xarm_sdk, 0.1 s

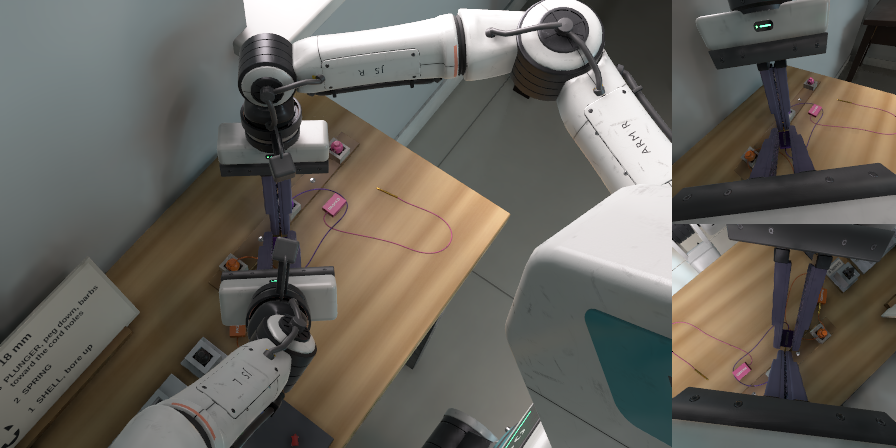R 522 -125 32, -16 18 -97, 75 67 0, 2. L 500 -100 41, 51 -56 -66, -74 -68 0, 19. Base. Camera 220 162 907, 25 -35 -90, -78 -63 2
right.set_servo_cartesian([522.2, -125.2, 32.3, -179.8, -13.7, 131.7])
right.set_gripper_position(10)
left.set_servo_cartesian([499.6, -99.9, 41.5, 179.8, -48.9, -47.3])
left.set_gripper_position(126)
base.move(0.0, 0.0, 0.0)

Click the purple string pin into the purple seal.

right.set_servo_cartesian([516.7, -117.6, 32.9, -179.9, -15.2, 132.2])
right.set_gripper_position(0)
left.set_servo_cartesian([500.7, -100.4, 43.3, 180.1, -50.1, -47.4])
left.set_gripper_position(0)
base.move(-0.2, 0.0, 0.0)
